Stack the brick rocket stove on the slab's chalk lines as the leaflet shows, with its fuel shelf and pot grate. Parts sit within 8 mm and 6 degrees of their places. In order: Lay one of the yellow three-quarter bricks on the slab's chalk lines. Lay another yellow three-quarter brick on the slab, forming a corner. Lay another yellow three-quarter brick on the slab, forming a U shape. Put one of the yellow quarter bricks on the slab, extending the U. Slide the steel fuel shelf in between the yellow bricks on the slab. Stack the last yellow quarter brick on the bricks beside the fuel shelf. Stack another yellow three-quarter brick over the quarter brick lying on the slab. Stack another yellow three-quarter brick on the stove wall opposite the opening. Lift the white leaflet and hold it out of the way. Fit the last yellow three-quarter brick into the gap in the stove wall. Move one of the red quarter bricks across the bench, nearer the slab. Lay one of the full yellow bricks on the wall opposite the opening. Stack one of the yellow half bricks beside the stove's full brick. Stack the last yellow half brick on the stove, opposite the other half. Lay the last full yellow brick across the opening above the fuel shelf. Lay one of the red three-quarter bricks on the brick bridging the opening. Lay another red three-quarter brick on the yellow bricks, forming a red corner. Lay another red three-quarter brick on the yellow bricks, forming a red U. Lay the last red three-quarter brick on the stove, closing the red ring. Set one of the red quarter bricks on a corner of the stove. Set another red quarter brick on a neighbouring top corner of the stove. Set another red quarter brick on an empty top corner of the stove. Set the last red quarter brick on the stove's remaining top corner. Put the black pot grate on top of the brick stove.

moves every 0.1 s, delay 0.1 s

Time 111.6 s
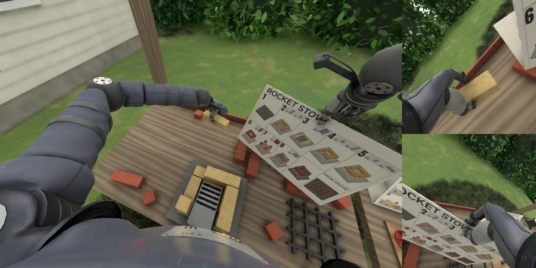C554 R595575320500600499579501562000t515538624i524550625m506551625r490543556l478542551e634534248 L519631373499600500434499425041t516474624i524418626m507418625r490459557l478459552e431557328

L480479440499529500500r499498499e459484487
L480482440500529500500e464484487
Re500501500 L480485439500529500500e468486486
Re500501500 L479489438499529500500e472490485
Re500500500 L480494438499529500500e475494486
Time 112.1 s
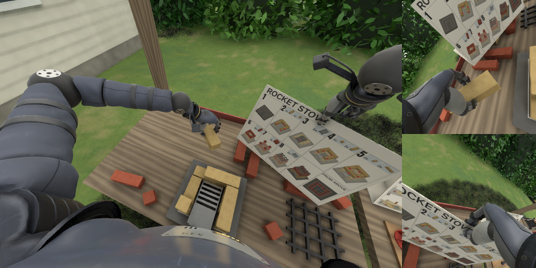C554 R595575320500600499579501562000t515538624i524550625m506551625r490543556l478542551e634535248 L508621340499600501405499469041t516474624i524418626m507418625r490457556l478458551e409549321

L480500439499528500500e479499487
L480507440499528500500e483503489
L482511446499526500500e488507492
L485512454499522500500e493509495
L489511465499516500500e495507497
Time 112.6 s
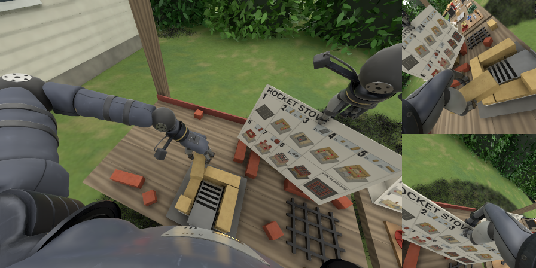C554 R595575320500600500579501562000t515538624i524550625m506551625r490543556l478542551e634535248 L497622308499600501402499521041t516474624i524418626m507418625r490457556l478458551e398549314

L493508477499510500500e498504499
L496504488499506500500
L498501495
hold
hold
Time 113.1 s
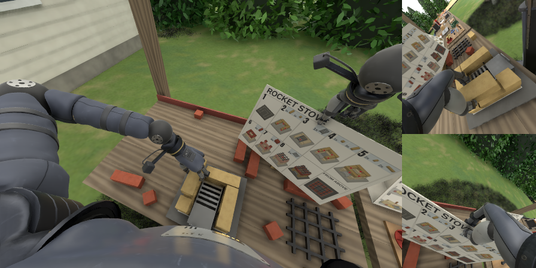C554 R595575320500600500579501562000t515538624i524550625m506551625r490543556l478542551e634535248 L493627297499600500408499538041t516474624i524418626m507418625r490457556l478458551e397551314

L500502500
L501507500
L501512499
L500515499
L500516499
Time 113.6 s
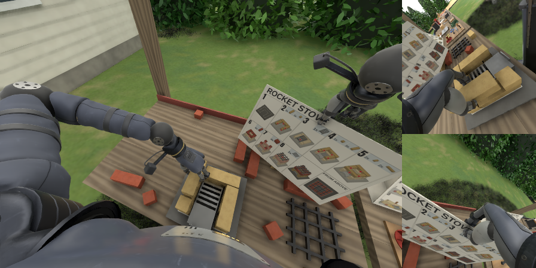C554 R595575320500600500579500562000t515538624i524550625m506551625r490543556l478542551e634535248 L493630297499600500408499538041t516474624i524418626m507418625r490457556l478458551e398553314

L500515500
L500511499
L500509499t503469488i498517498m499518496
L499505499t501489497i499506500m500506499
L499501500t500501500i500499500m500499500
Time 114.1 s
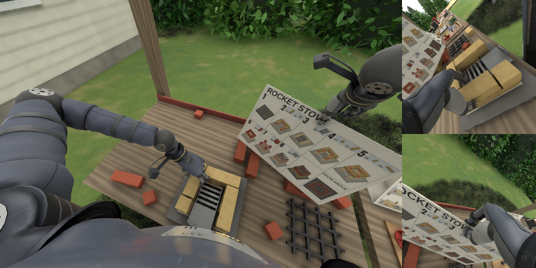C554 R595575320500600500579500562000t515538624i524550625m506551625r490543556l478542551e634535248 L493639297499600500407499538042t516474624i524418626m507418625r490457556l478458551e400558315

L500501500500501500500t500501500i500497500m500497500
Lt500502500i500496500m500496500
Lt500502500i500495500m500495500
Lt500519499i500489500m500489500r500502504l500501504
Rt503521491m499491495 Lt500521499i500489500m500490500r500501504l500501503
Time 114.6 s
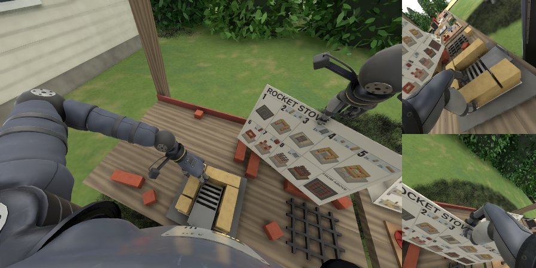C554 R595575320500600500579500562000t515538624i524550625m506551625r490543556l478542551e634535248 L493639297500600500408500539050t516478624i524414626m507414625r490457556l478458551e400558315

Lt500516500i500494500m499495500r500502507l501502506
L499499499t499506500i500502500m499501500r500500504l500500503
L499494499i500505500m500505500r500500504l500500503
L499487500t500499500i500505500m500504500r500500502l500500502
L498481503t500499500r500500502
